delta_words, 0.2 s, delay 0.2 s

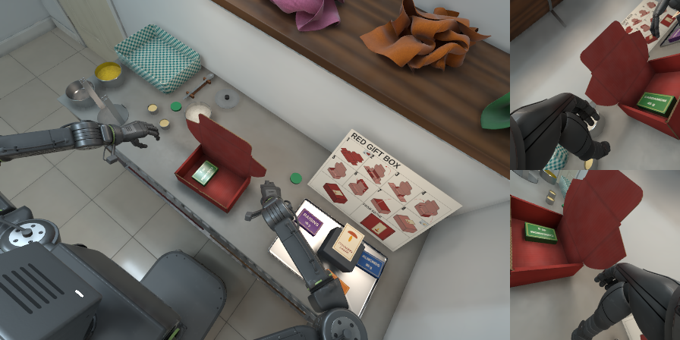R 102 828 257, 0 100 1, -3 -1 100, 79, tips 12 -6 104, 17 85 105, 3 85 105, -10 85 102, -23 82 89. L -302 778 442, 21 96 16, -78 26 -57, 36, tips 13 -15 104, 18 -63 105, 3 -64 106, -10 -64 102, -23 -66 92. Base. Camera 967, 8 91 41, 100 -8 0

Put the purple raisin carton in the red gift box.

R right 98 down 1 near 24 tipnear 1 cw 21 open 1t500500500i500500500m500500500r500500500l499502499 L right 0 tipaway 0 open 1t500500501i500500500m500500500r500500500l500500500 B500500500
